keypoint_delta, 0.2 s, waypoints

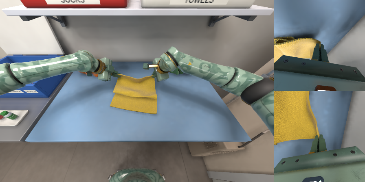R 106 367 433, -15 83 53, -25 -55 80, 3. L -114 365 432, 54 73 42, 4 -52 85, 3. Base. Head 0 50. Camera 1229, 0 77 64, 100 0 0

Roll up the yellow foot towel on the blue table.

R500523543499497505501502497 L499524542500502499500497507
